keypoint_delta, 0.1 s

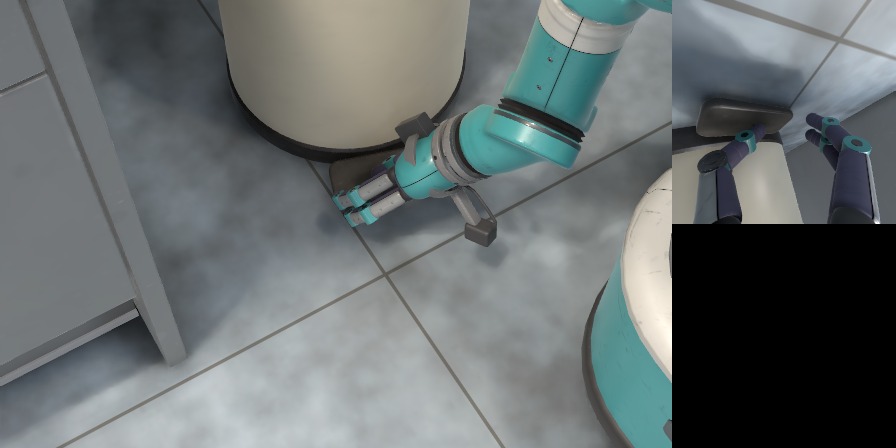R 8 913 566, -61 76 20, -57 -25 -78, 40, tips 0 -26 121, 10 29 123, -10 29 123. Camera 948, -2 87 50, 100 2 0

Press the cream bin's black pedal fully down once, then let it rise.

R501506499505505505491495485t500486503i500500500m500500500
